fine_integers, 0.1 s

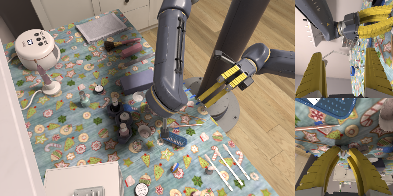R 618 -20 15, -40 -24 -88, 51 -86 0, 23. L 582 111 151, 98 -22 0, -6 -24 -97, 110. Camera 976 173 646, -45 -33 -83, -61 79 2
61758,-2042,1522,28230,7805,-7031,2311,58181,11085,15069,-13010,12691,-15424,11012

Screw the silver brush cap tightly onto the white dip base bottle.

61669,-2047,1422,28151,7753,-7047,932,58189,11090,15067,-13010,12691,-15425,11015
